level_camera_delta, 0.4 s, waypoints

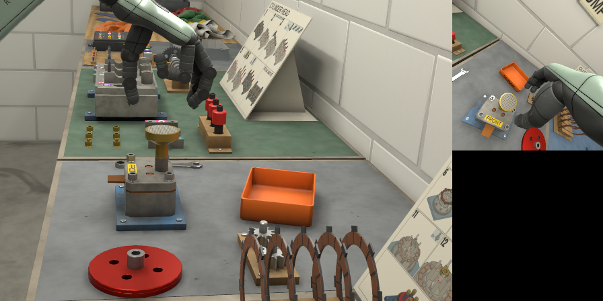R -84 245 1008, 0 100 -1, 99 0 13, 74, tips 20 9 149, 30 103 150, 8 103 150, -13 48 80. Camera 452, 2 31 95, 100 -5 0

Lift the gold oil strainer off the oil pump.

R502507530500497500501t500500500i500500500m500500500r500500500
